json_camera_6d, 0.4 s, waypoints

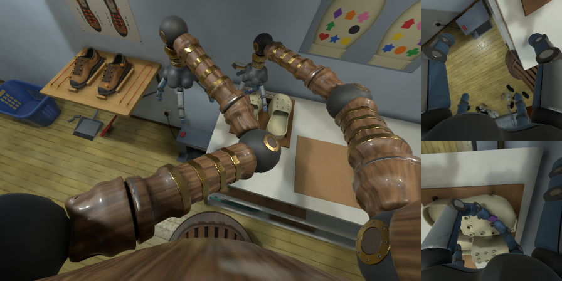R 218 -265 1019, 0 48 88, 91 -37 21, 19, tips 0 -19 163, 142 0 162, 0 19 163, -142 0 161. L -106 -178 782, 0 48 88, 100 3 -2, 195, tips 0 110 179, 110 0 179, 0 -110 179, -110 0 179. Base. Camera 856, 0 -48 -88
{"right": {"position": [0.218, -0.265, 1.019], "rotation": [-0.423, -0.794, 0.437, 0.906, -0.369, 0.206], "gripper": 0.019, "thumb": [0.000, -0.019, 0.163], "index": [0.142, 0.000, 0.162], "middle": [0.000, 0.019, 0.163], "ring": [-0.142, 0.000, 0.161]}, "left": {"position": [-0.106, -0.178, 0.782], "rotation": [0.038, -0.875, 0.483, 0.999, 0.032, -0.021], "gripper": 0.195, "thumb": [0.000, 0.110, 0.179], "index": [0.110, 0.000, 0.179], "middle": [0.000, -0.110, 0.179], "ring": [-0.110, 0.000, 0.179]}, "base": [0.000, 0.000, 0.000]}

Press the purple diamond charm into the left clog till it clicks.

{"right": {"position": [0.230, -0.276, 1.013], "rotation": [-0.423, -0.794, 0.437, 0.906, -0.369, 0.206], "gripper": 0.019, "thumb": [0.000, -0.019, 0.163], "index": [0.146, 0.000, 0.157], "middle": [0.000, 0.020, 0.163], "ring": [-0.145, 0.000, 0.158]}, "left": {"position": [-0.106, -0.178, 0.782], "rotation": [0.038, -0.875, 0.483, 0.999, 0.032, -0.021], "gripper": 0.195, "thumb": [0.000, 0.110, 0.179], "index": [0.110, 0.000, 0.179], "middle": [0.000, -0.110, 0.179], "ring": [-0.110, 0.000, 0.179]}, "base": [0.000, 0.000, 0.000]}
